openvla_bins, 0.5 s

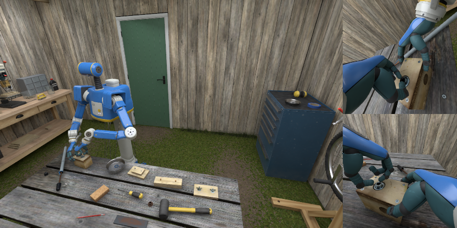R -805 367 1416, 62 78 9, -40 41 -82, 70, tips 15 5 124, 21 90 125, 4 91 125. L -750 353 1381, 4 90 43, 86 -25 46, 5, tips 17 -29 106, 19 -55 108, 6 -44 74. Base. Camera 981, -4 -90 -43

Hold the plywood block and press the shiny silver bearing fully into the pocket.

128 128 128 128 128 128 147 128 128 128 128 128 128 128 128 128 128 128 128 128 128 128 0 128 123 128 128 131 128 128 128 128 128 128 128
